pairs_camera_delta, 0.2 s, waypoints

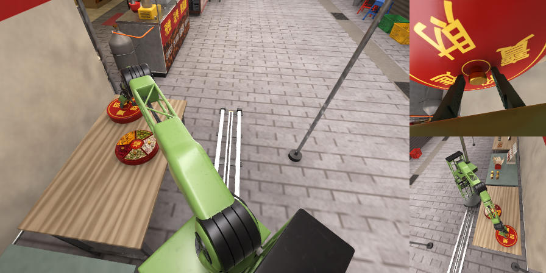R -603 -238 1436, -47 38 79, -45 67 -59, 56. Base. Camera 1782, 0 -66 -75

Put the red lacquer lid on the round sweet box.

position x=+0 y=-1 z=-1 rotation rx=-0.5 ry=+0.0 rz=+0.0 grip=-40 | base forward=+0 left=+0 turn_left=+0.0
